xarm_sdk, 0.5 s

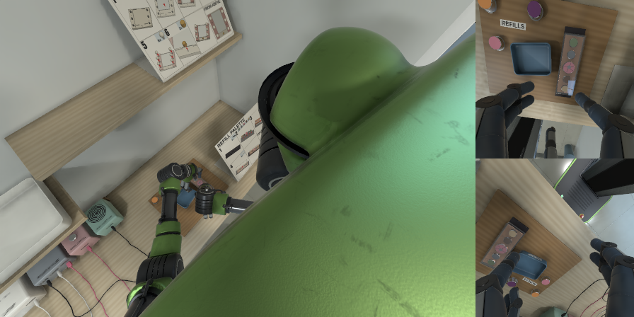R 327 -150 166, 1 13 -99, -72 69 8, 109, tips 0 -64 146, 12 62 147, -12 62 147. L 456 -192 163, 0 2 -100, 2 -100 -2, 62, tips 0 40 145, 12 -39 146, -12 -39 146. Base. Camera 80 -61 1051, 28 -37 -89, -80 -60 0
right.set_servo_cartesian([327.4, -150.0, 166.4, 175.5, 5.7, -134.1])
right.set_gripper_position(735)
right.move_thumb(0.0, -63.8, 146.0)
right.move_index(11.5, 62.4, 146.8)
right.move_middle(-11.5, 62.4, 146.8)
left.set_servo_cartesian([455.5, -192.1, 163.2, -178.6, 0.2, 1.0])
left.set_gripper_position(420)
left.move_thumb(0.0, 40.2, 145.1)
left.move_index(11.5, -39.1, 146.5)
left.move_middle(-11.5, -39.1, 146.5)
base.move(0.0, 0.0, 0.0)

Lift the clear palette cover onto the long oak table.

right.set_servo_cartesian([322.4, -144.9, 168.9, 175.9, 5.7, -134.1])
right.set_gripper_position(736)
right.move_thumb(0.0, -64.1, 145.9)
right.move_index(11.5, 62.7, 146.8)
right.move_middle(-11.5, 62.7, 146.8)
left.set_servo_cartesian([450.2, -186.6, 166.2, -178.9, -0.1, 1.0])
left.set_gripper_position(422)
left.move_thumb(0.0, 40.5, 145.2)
left.move_index(11.5, -39.5, 146.5)
left.move_middle(-11.5, -39.5, 146.5)
base.move(15.6, -22.5, -2.7)
